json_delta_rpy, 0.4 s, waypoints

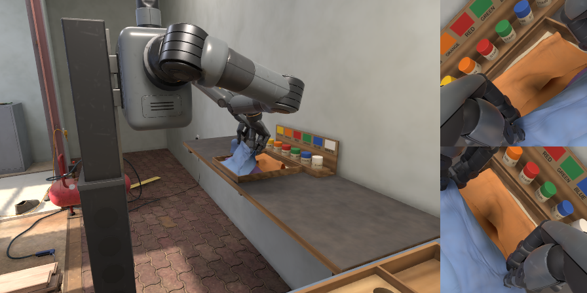R 473 163 911, -33 -7 -94, 93 17 -34, 0, tips 15 40 125, 24 54 125, 6 53 126, -14 43 56. L 495 324 912, -31 3 -95, -94 12 31, 0, tips 17 -38 124, 24 -51 125, 6 -49 125, -14 -43 56. Base. Camera -76 -822 1218, 36 90 -25, 93 -38 -1

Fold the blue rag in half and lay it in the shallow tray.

{"right": {"position": {"x": -15.9, "y": -0.2, "z": 9.1}, "rotation": {"roll": -0.4, "pitch": 1.3, "yaw": 7.5}, "thumb": {"thumb_x": 4.1, "thumb_y": 26.0, "thumb_z": -9.9}, "index": {"index_x": -1.1, "index_y": -12.1, "index_z": -4.8}, "middle": {"middle_x": 0.0, "middle_y": -12.2, "middle_z": -6.5}, "ring": {"ring_x": 0.1, "ring_y": 0.0, "ring_z": -0.1}}, "left": {"position": {"x": -28.9, "y": 0.5, "z": -6.4}, "rotation": {"roll": -0.1, "pitch": 1.8, "yaw": 8.4}, "thumb": {"thumb_x": 2.7, "thumb_y": -23.6, "thumb_z": -9.5}, "index": {"index_x": -1.1, "index_y": 13.8, "index_z": -6.0}, "middle": {"middle_x": 0.0, "middle_y": 9.9, "middle_z": -5.4}, "ring": {"ring_x": 0.2, "ring_y": 0.5, "ring_z": 0.3}}, "base": {"forward": 0.0, "left": 0.0, "turn_left": 0.1}}
